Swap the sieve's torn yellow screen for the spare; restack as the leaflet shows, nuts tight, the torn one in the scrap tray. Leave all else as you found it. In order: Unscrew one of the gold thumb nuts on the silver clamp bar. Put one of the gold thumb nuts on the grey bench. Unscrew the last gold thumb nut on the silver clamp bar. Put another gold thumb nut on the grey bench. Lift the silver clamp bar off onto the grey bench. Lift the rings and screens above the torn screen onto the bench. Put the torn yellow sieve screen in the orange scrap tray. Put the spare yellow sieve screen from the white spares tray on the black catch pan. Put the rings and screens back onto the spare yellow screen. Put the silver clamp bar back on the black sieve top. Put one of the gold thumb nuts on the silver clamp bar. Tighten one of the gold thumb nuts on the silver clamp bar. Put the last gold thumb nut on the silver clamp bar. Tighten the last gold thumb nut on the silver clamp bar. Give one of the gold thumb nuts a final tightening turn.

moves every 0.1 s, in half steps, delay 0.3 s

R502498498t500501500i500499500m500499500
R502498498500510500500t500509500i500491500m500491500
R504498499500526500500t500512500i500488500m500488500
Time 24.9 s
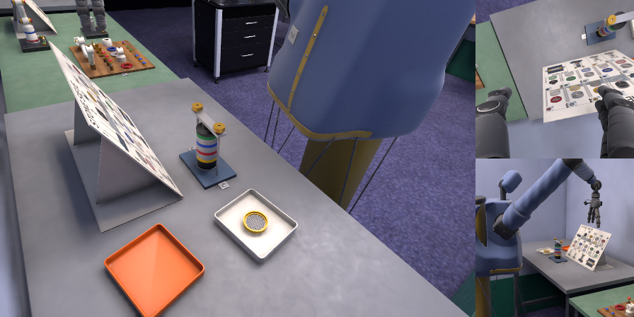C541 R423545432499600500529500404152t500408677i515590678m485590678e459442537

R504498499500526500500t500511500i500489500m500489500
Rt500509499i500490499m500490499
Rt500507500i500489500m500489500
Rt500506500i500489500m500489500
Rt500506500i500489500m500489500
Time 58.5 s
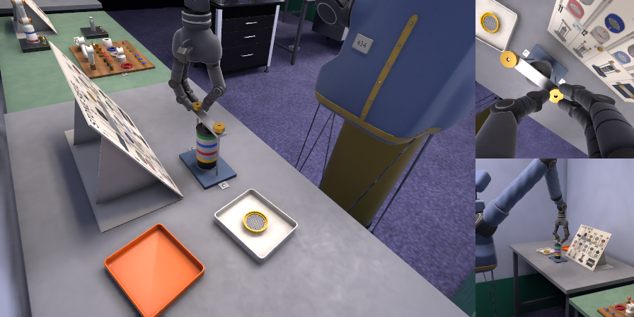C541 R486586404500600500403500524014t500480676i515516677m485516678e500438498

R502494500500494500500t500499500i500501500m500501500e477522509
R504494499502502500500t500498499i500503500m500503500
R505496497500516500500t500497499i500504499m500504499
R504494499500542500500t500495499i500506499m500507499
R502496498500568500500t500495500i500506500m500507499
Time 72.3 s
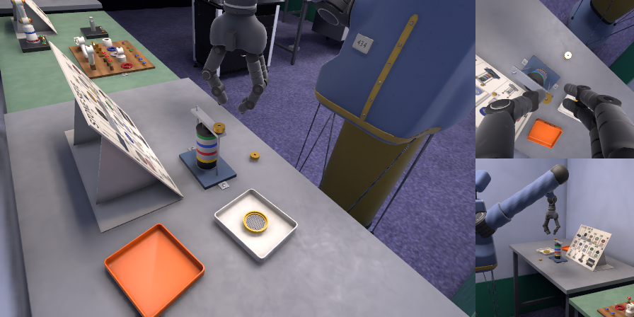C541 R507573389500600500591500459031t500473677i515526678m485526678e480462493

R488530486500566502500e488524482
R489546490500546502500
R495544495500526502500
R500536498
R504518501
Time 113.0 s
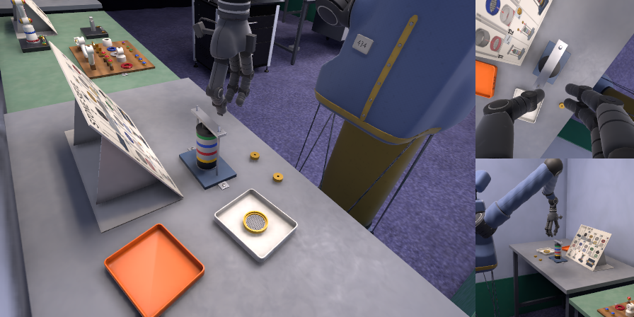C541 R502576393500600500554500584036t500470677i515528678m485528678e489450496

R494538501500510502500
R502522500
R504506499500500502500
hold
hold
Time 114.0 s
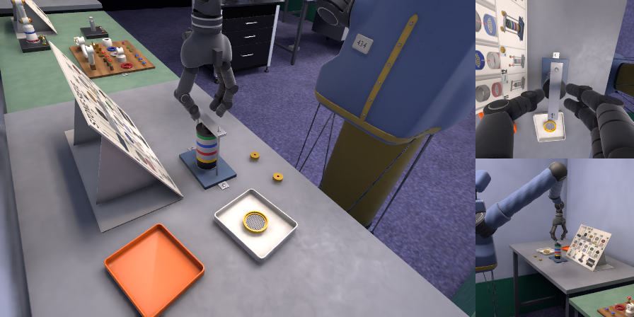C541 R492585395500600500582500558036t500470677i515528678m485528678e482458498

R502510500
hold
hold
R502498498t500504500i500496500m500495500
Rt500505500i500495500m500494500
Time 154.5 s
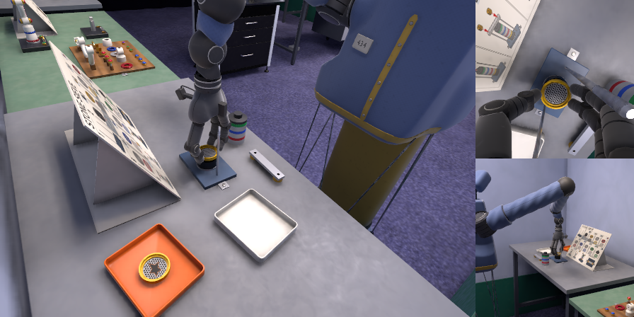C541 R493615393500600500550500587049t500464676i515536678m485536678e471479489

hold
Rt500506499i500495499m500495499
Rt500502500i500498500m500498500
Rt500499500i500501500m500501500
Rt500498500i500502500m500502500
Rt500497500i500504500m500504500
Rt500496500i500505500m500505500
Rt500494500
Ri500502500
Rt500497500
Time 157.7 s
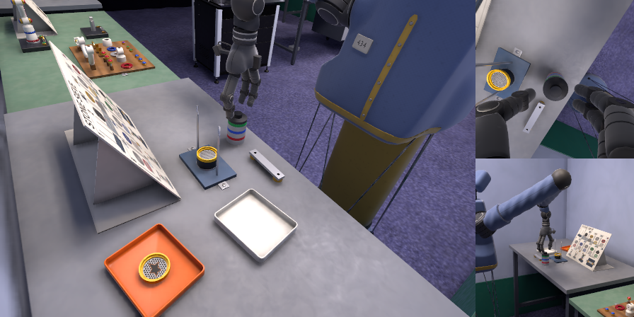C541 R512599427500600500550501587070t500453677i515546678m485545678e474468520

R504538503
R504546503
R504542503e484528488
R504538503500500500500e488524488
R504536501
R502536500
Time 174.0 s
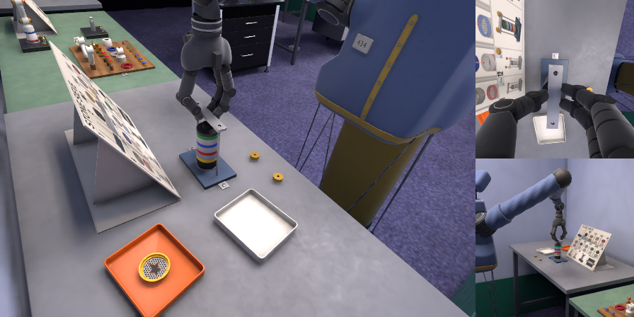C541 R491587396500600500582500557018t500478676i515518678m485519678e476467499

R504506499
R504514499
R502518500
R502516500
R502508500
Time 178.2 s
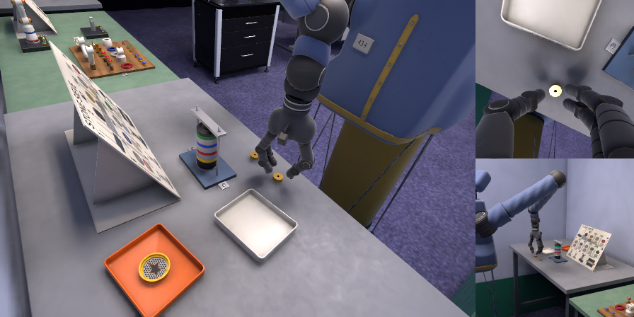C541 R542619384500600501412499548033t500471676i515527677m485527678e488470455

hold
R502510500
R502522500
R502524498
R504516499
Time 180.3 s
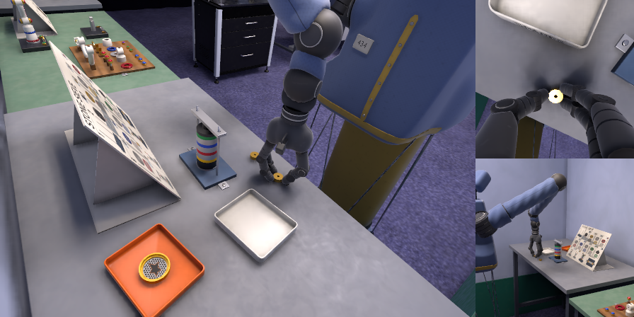C541 R542625384500600500412500548019t500478677i515518679m485521679e487474453

hold
R502482500i500492497m500489497
R500462500500498500500
R494440499500494500500
R484426500500488500500t500512495i500491497m500489496e508450544
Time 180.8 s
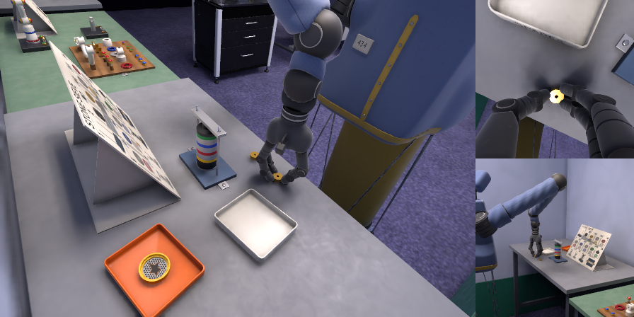C541 R542625384500600500412500548016t500481677i515518678m485520678e487474453

R472420500500480500500e509446552
R464424499500474500500e506454553
R458428500502472498500t500513495i500490497m500488496e506460553
R454434499502470500500t500514494i500489496m500487495
R452436499500466500500
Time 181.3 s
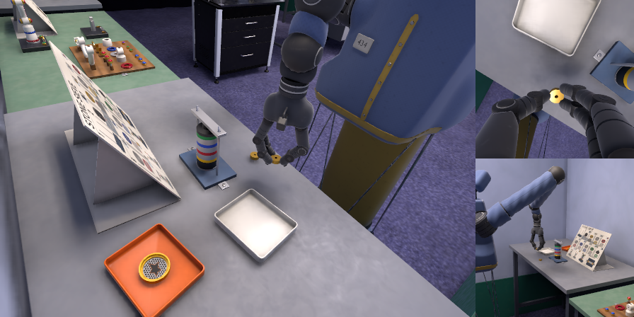C541 R537607384500600499407500537015t500481676i515518678m485519679e489463463

R449438501500464500500
R447440500500464500500
R449444501500464500500
R447448500500466502500e516470531
R449452501500466502500e519472525
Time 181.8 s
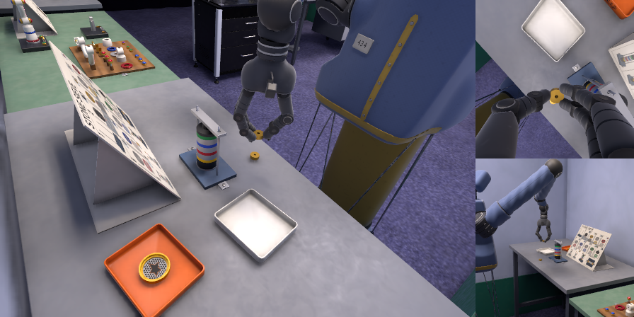C541 R523590385500600500400500506015t500481676i515518678m485519678e492452478

R450454499500464500500
R447464500500464500500
R449482501500466502500
R458498500500470502500
R474516500502480502500
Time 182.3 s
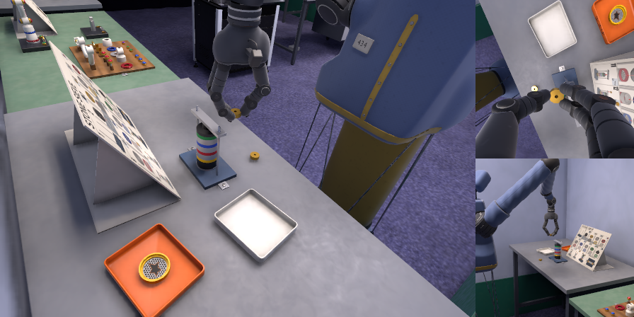C541 R508577386501600500404501472015t500481676i515518678m485519678e496444487

R488526500502490502500
R498518500
R502504500
hold
hold
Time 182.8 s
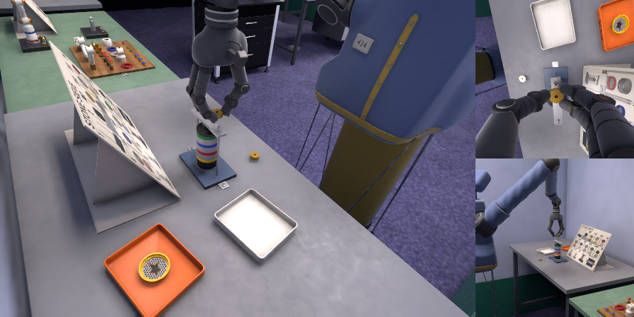C541 R499580386500600501411500454015t500481676i515518678m485519678e496444487

hold
R507500493
R512500488
R512502486
R510506487498500500500
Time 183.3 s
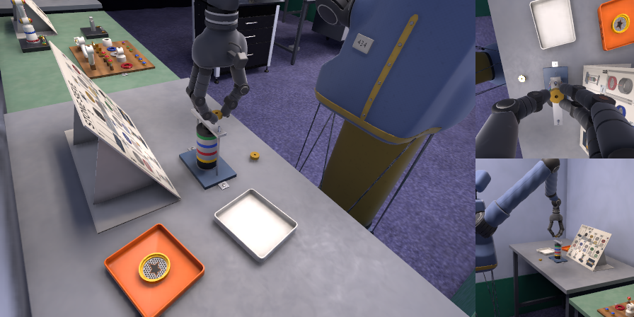C541 R499580386500600500411500454015t500481676i515518678m485519678e495445487

R507510493
R504510499
R504512501
R504512501
hold
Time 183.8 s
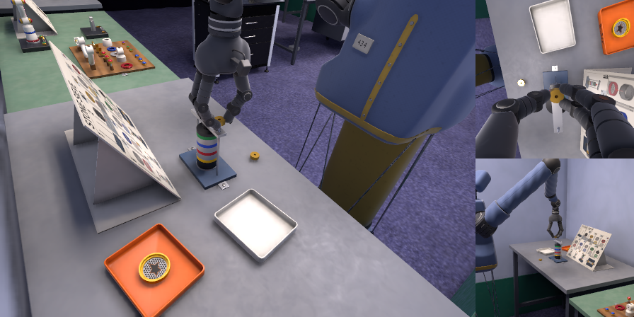C541 R501583383500600500411500454015t500481676i515518678m485519678e495446484

hold
hold
R502502498
R502508498
hold
hold
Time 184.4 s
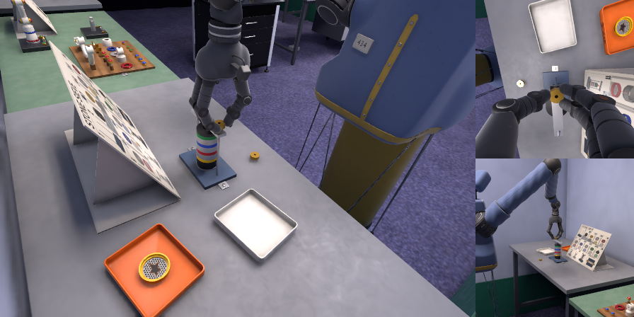C541 R501585383500600500411500454015t500481676i515518678m485519678e494447484

hold
R504500499502532500500t500516494i500489496m500487496e494508497
R504500499502564500500t500517493i500488495m500486495
R505500497500582500500
R505500497500592500500e473530502
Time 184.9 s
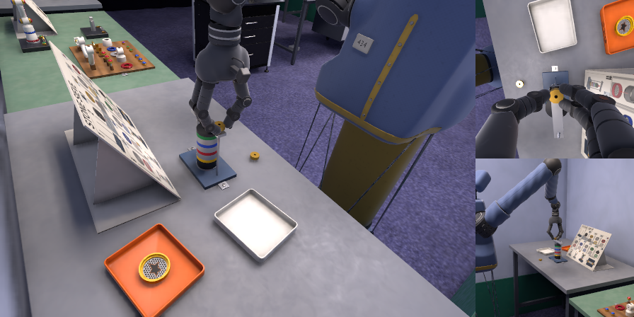C541 R501586383500600499411500454015t500480676i515517677m485518678e493448483

R505500497500596498500
R505500497500594500500
R505500497502596500500e478528499
R505500497502596500500
R505500495500596500500
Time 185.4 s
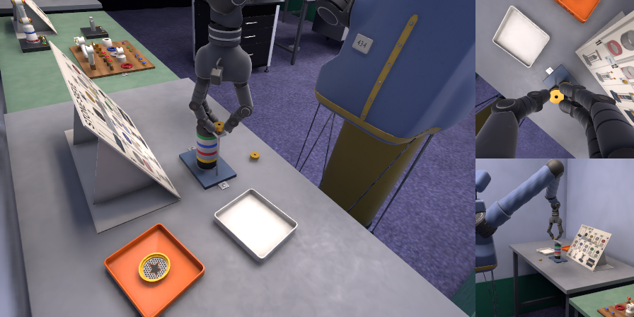C541 R501586383500600500404500529014t500481676i515517677m485518678e488454484

R503500496500596500500e478530501
R503500496500596500500
R503500496500596500500
R503500496500596500500e480528501
R502500498500596500500
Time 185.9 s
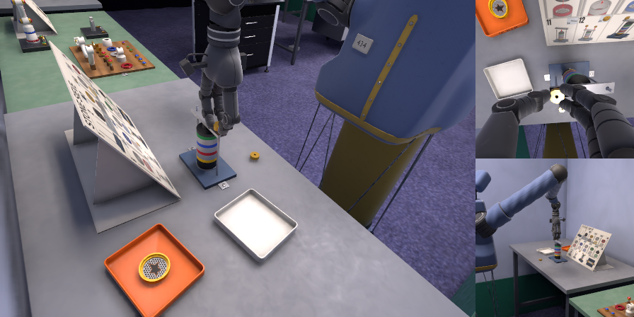C541 R500586382500600500464500593014t500482676i515518677m485519678e483461484

R504500499500596500500
R502500498500596500500e484528502
R502500498500596500500
R504500499500596500500
R504500499500596500500e484526500
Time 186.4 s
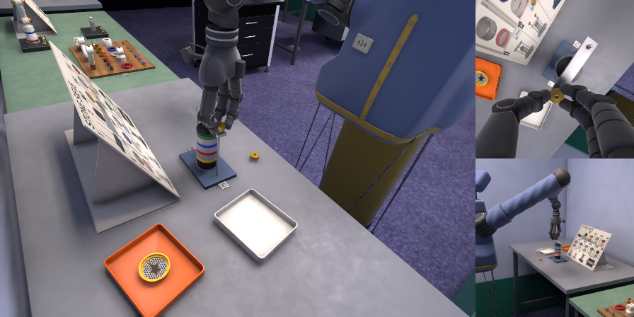C541 R499586382500600500552500586014t500482676i515518677m485519678e478468485

R504500499502596500500
R504500499502596500500
R504500499500596500500e488524502
R504500499500598500500
R504500499500596500500
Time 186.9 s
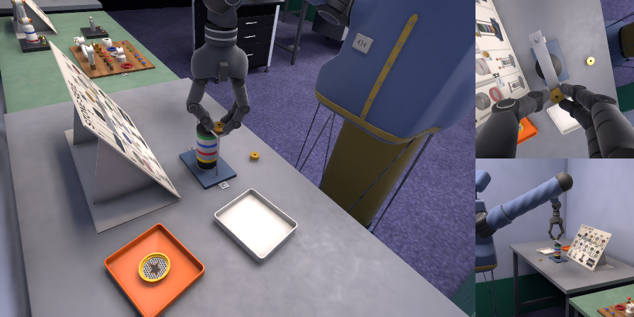C541 R499586383500600500599500511014t500482676i515518677m485518678e474473486

R504500499502596500500e488522500
R504500499502592500500
R507500497502586502500e492516499
R504498499500584502500e506488501
R504498499500584500500e508484503
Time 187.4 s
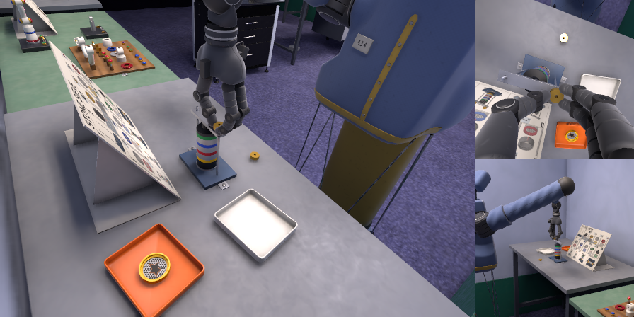C541 R499586384500600500569500428014t500481676i515517677m485518678e471479487

R504500499500586500500
R504500499500590500500e490520501
R506500499500594500500
R507498497500586500500e500500498
R504498499500570500500e522458499
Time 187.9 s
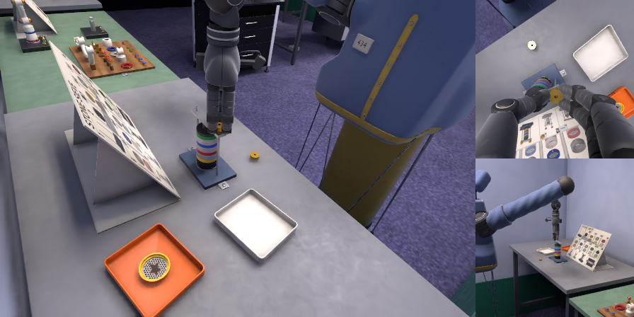C541 R500586384500600500495500400014t500480676i515516677m485517678e471479487

R506498499500548500500t500509497i500494498m500494498e526452500
R504498499500524500500t500499500i500499500m500499500
Rt500498500i500501500m500501500
R502496498500498500500t500497500i500503500m500502500
R502494498500480500500t500497500i500504500m500504500
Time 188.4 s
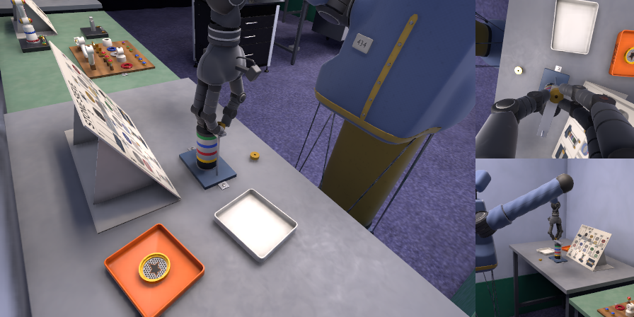C541 R501586383500600500431500427014t500481676i515517677m485518678e474473486

R502492498500452500500t500495500i500506500m500507500e506488501
R502494498500428500500t500495500i500505501m500507500e510482501
R502496498498412500500t500497500i500504501m500504500
R502498500498406500500m500501500e510484501
R500496500500404500500i500502500
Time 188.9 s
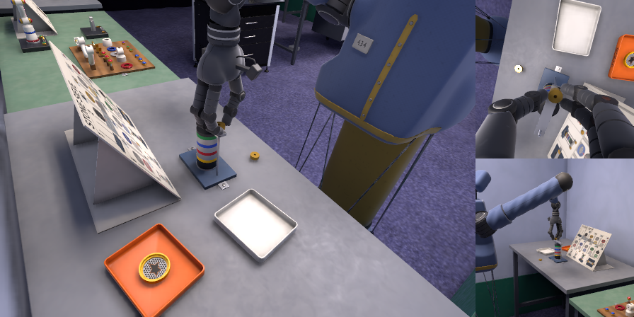C541 R500585383500600500443500418023t500476677i515521677m485522678e475471486

R500496500500404500500e514478498
R502498498500404500500i500501500
R502496498498404500500e514480500
R500498498498402500500
R500496500498404500500
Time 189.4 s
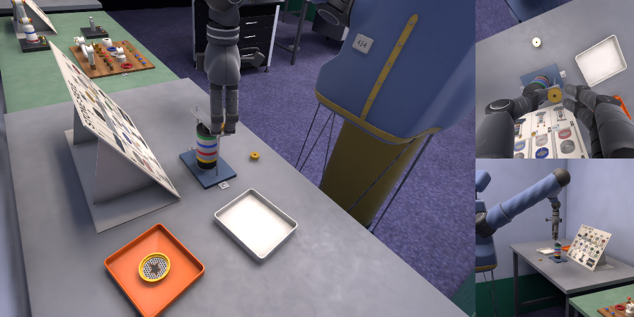C541 R500585383500600500528500404031t500473677i515525678m485526678e479465486

R502496498500404500500e517478494
R502498498500404502500
R503496496498404502500e519476495
R502498498498404500500
R504496499500404500500e519478493
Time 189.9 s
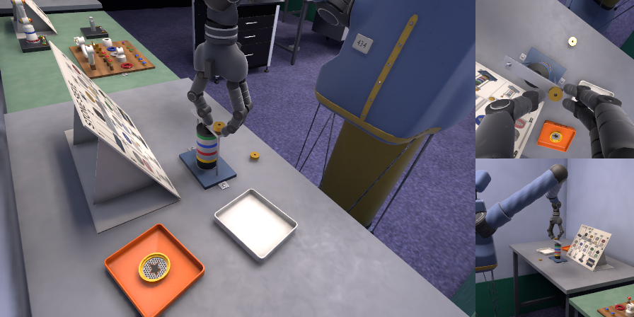C541 R500585383501600500593499464031t500473677i515525678m485526678e484459485

R504498499500404500500
R505496497498404500500e523476493
R502496498498404500500
R504496501498404502500
R504498501498404502500e523478491
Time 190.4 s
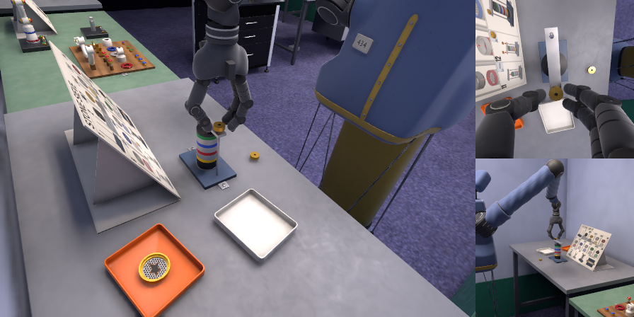C541 R500585382500600500585500553031t500473677i515525678m485526678e490452483

R504498499500406500500
R506496499500404500500e526478490
R504496501498404500500
R504498501498404500500e527478492
R504498501500404500500
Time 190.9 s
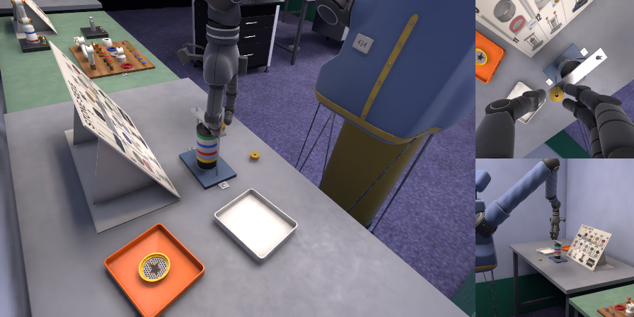C541 R500585382500600500509500600031t500473677i515525678m485526678e497445481

R504498501500404500500
R502498500498404500500
R504498501498408500500t500505500i500495500m500495500
R504500503500422500500e490508501
R504498501500442500500t500505500m500495500e458532512
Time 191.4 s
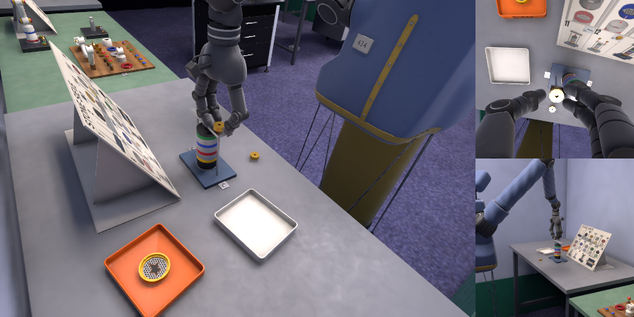C541 R501585382500600500425500567031t500473677i515525678m485526678e506438478

R500498500500472500500t500505500i500495500m500495500e456534514
Rt500505500i500495500m500501500e471524506
R504498499t500501500m500501500
Rt500500499i500495500
Rt500502499i500501500m500499500
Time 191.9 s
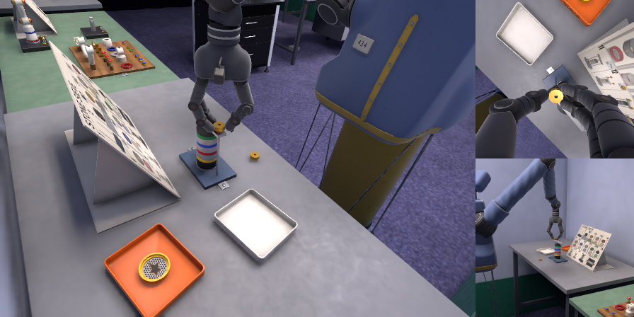C541 R500586383500600500401500511020t500478677i515520678m485520678e502440480

Rt500509497i500495498m500494498
R504498499500508500500t500514495i500492496m500490496e486512502
R504498499500534500500t500512496i500492497m500492497e458538510
R502498500500562500500t500512496i500491497m500491497
R500498500500582500500i500490497m500490497
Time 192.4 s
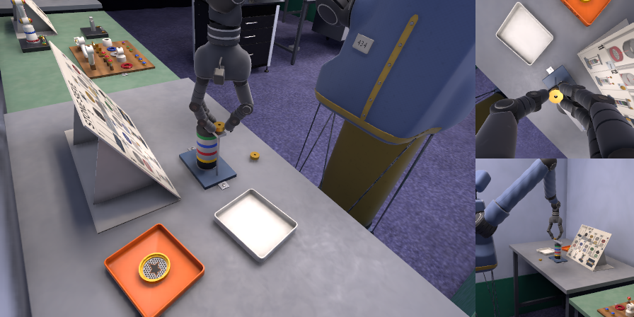C541 R501586383500600500401500511017t500479677i515517678m485521678e501441480

R502498498502592502500t500515494i500489496m500489496
R502500500502596500500t500517493i500488495m500488496
R502500500502596500500e473530502
R504500501502596500500
R504500501502594500500m500488496
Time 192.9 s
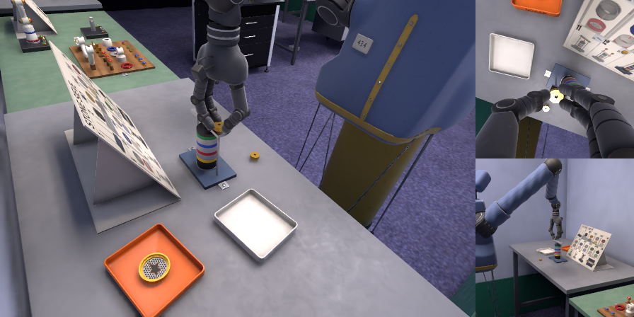C541 R500586382500600500424500565014t500481676i515516678m485519677e492450483

R504500501500594500500e477528503
R506500501502596500500
R506500501502596500500
R506500501502596500500e480528501
R506500501502596500500
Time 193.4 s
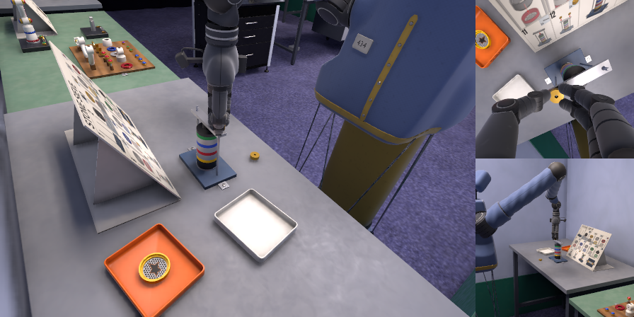C541 R500586382500600499505501600014t500481676i515516677m485519677e485457485

R508500499502592500500e482526499
R508500499500590500500e482526499
R508500499500586500500e492510499
R508500499500586500500e494510497
R508500497502590500500e488520498
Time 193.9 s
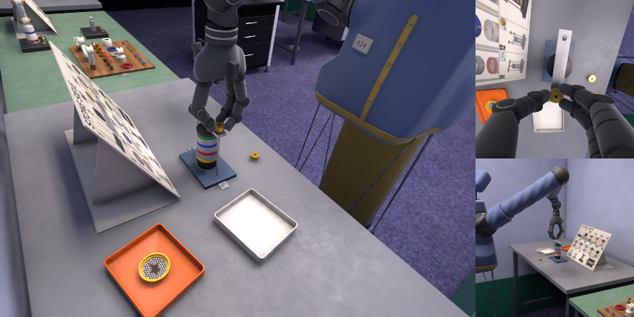C541 R499586383500600500583500556014t500481676i515516677m485519677e480464486

R508500497500594498500e484526500
R508500497500594498500e484526500
R507500497500596500500e482530499
R507500495500596500500
R507500495500594500500e486526496
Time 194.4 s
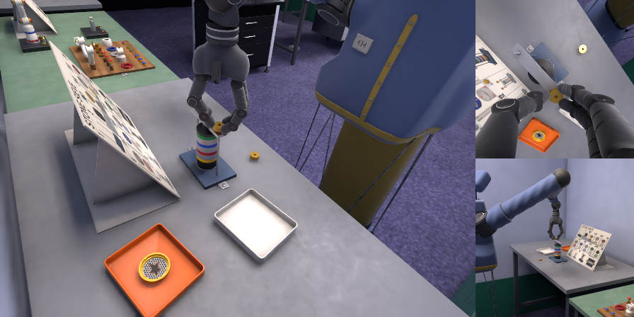C541 R499586384500600500597500474014t500481676i515515677m485518677e478467486

R507500495500596500500
R507500495500594500500e486526498
R505500495500596498500
R505500495500596500500e488524498
R505500495500596500500
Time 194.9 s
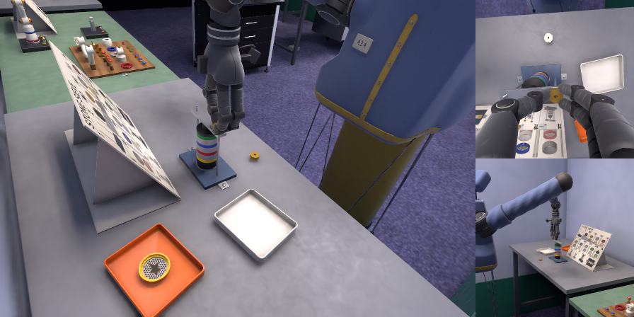C541 R500586384499600500538500408014t500480676i515515677m485518677e474474487

R505500495500586500500e498504500
R505500497500572500500e516468500
R505500497500552500500t500510497i500494498m500494498e518466501
R503500496500524500500t500501500i500499500m500499500
R502498498t500498500i500501500m500501500
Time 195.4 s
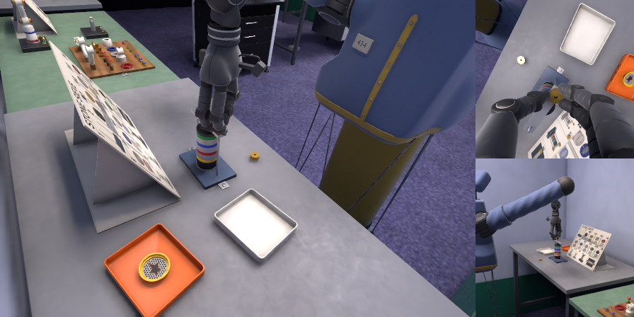C541 R500586383500600500452500412014t500480676i515515677m485518677e472478486

R502498498500496500500t500497500i500503500m500502500
R504498501498482500500t500497500i500504500m500504500
R504496501498454500500t500495500i500508500m500506500
R502494500500428500500i500507500m500507500e508486501
R502494498500414502500i500506501m500504501
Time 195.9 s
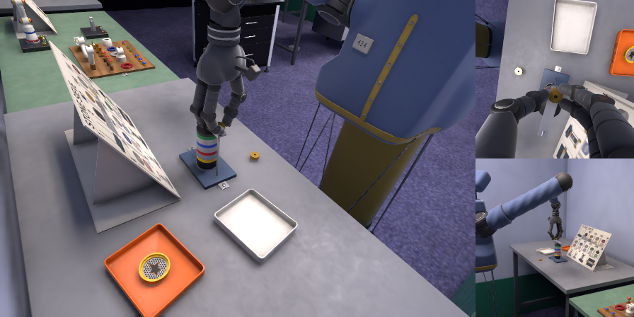C541 R500586383500600500433501426018t500478677i515516677m485520677e475473486

R502496498498406502500m500501501e512480500
R500498500498404500500
R500496500500404500500m500499500e512480500
R500498500500406500500
R502496498500404500500e514478498
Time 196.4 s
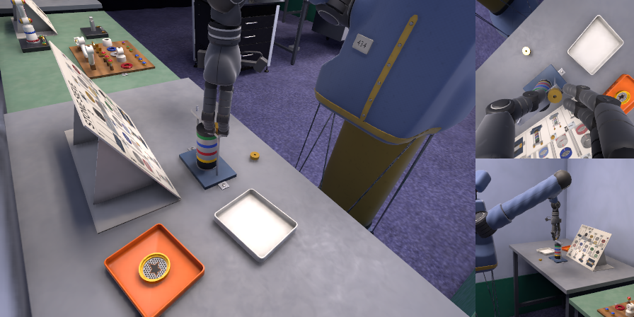C541 R500585383500600500494500400030t500473677i515525678m485527678e477468486

R502498498500404500500
R502496498498404500500e517478496
R502496498498404500500
R502496498498404500500
R502498498500404502500e517480492
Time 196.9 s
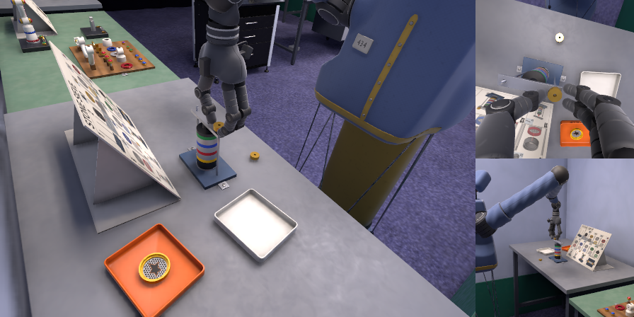C541 R500585383500600500576500435030t500473677i515525678m485526678e482462486

R502498498500404502500
R504496499500404500500e521476493
R505496497498406500500
R504496499498406500500e521478495
R502498500500404500500
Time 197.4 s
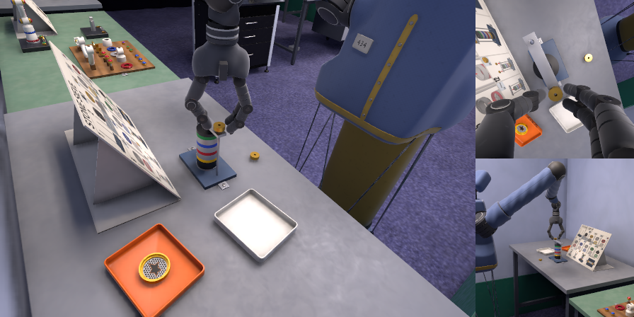C541 R500585383500600500598500521030t500473677i515525678m485526678e487455484

R504496499498404500500e523478491
R504498499498404500500
R504496499498404502500
R504498499498404500500e526478490
R504496501500406500500
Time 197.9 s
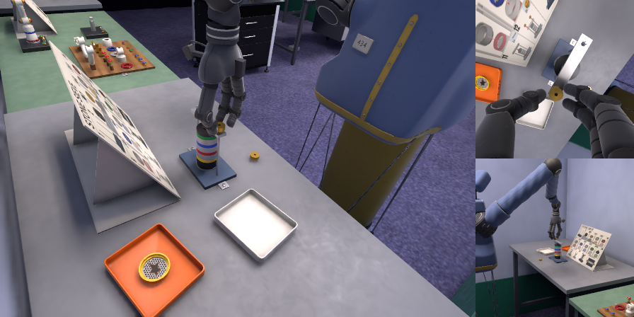C541 R500585382500600500542500591030t500473677i515525678m485526678e494448482

R504496501500404502500
R504498501498400500500
R504500501498400500500e528480488
R504500501500400500500
R504498501500404500500t500506500i500495500m500494500
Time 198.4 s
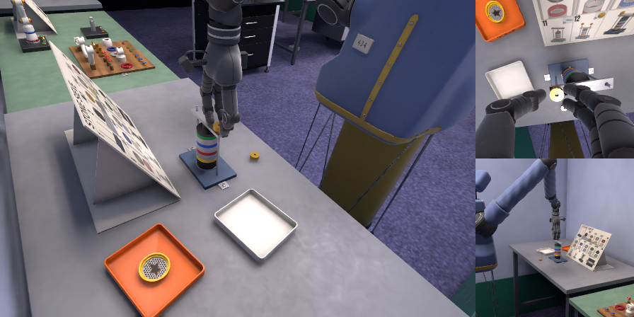C541 R501585382500600500453500588030t500473677i515525678m485526678e502441480

R504500501498422500500e481514505
R502498502498444500500i500495500e449538519
R500500502500472500500t500506500i500494500m500499500e454536513
Rt500506500i500495500e473524504
Rt500501500i500494500
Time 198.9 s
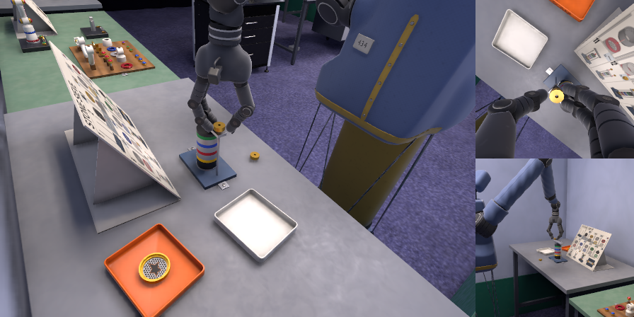C541 R501586382500600500402500519023t500477677i515522678m485523679e507437478

R504498499t500503498i500498499m500498499
Rt500509496i500493497m500492497
R502498500500502500500t500514494i500490495m500488496
Ri500490496
R502496498500510500500t500514495e484514502
